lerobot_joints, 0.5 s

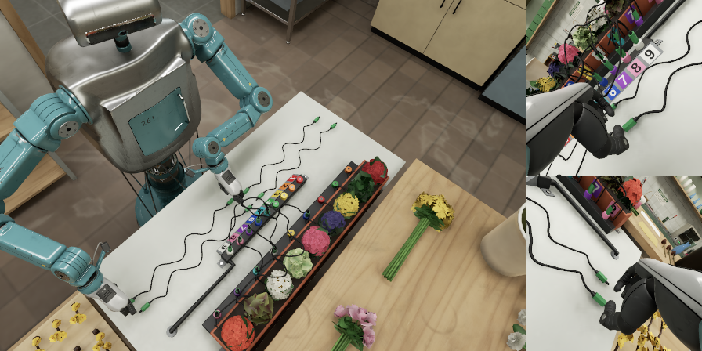R joints -2 72 -8 109 49 -47 26, 439 -441 884, 0 -5 -100, 100 5 0, 11, tips 18 29 106, 17 66 107, 6 44 74. L joints 52 17 -77 112 12 -101 79, 423 25 884, 0 5 -100, -100 -3 0, 11, tips 18 -28 106, 17 -66 108, 7 -44 75. Torso joints 337. Base. Camera 808 -325 1945, -30 40 -87, 74 67 5
{"right_j1.pos": -2.4, "right_j2.pos": 71.9, "right_j3.pos": -8.2, "right_j4.pos": 109.4, "right_j5.pos": 49.3, "right_j6.pos": -47.3, "right_j7.pos": 25.5, "right_grip.pos": 12, "right_thumb_x.pos": 17.6, "right_thumb_y.pos": 28.7, "right_thumb_z.pos": 106.4, "right_index_x.pos": 17.4, "right_index_y.pos": 65.9, "right_index_z.pos": 107.5, "right_middle_x.pos": 6.2, "right_middle_y.pos": 44.0, "right_middle_z.pos": 74.2, "left_j1.pos": 52.4, "left_j2.pos": 16.6, "left_j3.pos": -77.2, "left_j4.pos": 112.1, "left_j5.pos": 12.2, "left_j6.pos": -101.2, "left_j7.pos": 78.6, "left_grip.pos": 12, "left_thumb_x.pos": 17.7, "left_thumb_y.pos": -28.4, "left_thumb_z.pos": 106.5, "left_index_x.pos": 17.4, "left_index_y.pos": -65.8, "left_index_z.pos": 107.6, "left_middle_x.pos": 6.6, "left_middle_y.pos": -43.8, "left_middle_z.pos": 74.6, "t1.pos": 337.3, "forward.pos": 0.0, "left.pos": 0.0, "turn_left.pos": 0.0}

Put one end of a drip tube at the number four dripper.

{"right_j1.pos": -0.8, "right_j2.pos": 68.8, "right_j3.pos": -10.5, "right_j4.pos": 107.7, "right_j5.pos": 46.3, "right_j6.pos": -47.5, "right_j7.pos": 25.3, "right_grip.pos": 12, "right_thumb_x.pos": 17.7, "right_thumb_y.pos": 28.6, "right_thumb_z.pos": 106.4, "right_index_x.pos": 17.4, "right_index_y.pos": 66.2, "right_index_z.pos": 107.6, "right_middle_x.pos": 6.1, "right_middle_y.pos": 44.2, "right_middle_z.pos": 74.3, "left_j1.pos": 51.1, "left_j2.pos": 15.2, "left_j3.pos": -78.5, "left_j4.pos": 109.1, "left_j5.pos": 10.3, "left_j6.pos": -99.2, "left_j7.pos": 79.2, "left_grip.pos": 12, "left_thumb_x.pos": 17.7, "left_thumb_y.pos": -27.8, "left_thumb_z.pos": 106.0, "left_index_x.pos": 17.4, "left_index_y.pos": -66.0, "left_index_z.pos": 107.4, "left_middle_x.pos": 6.6, "left_middle_y.pos": -43.9, "left_middle_z.pos": 74.7, "t1.pos": 337.3, "forward.pos": 0.0, "left.pos": 0.0, "turn_left.pos": 0.0}
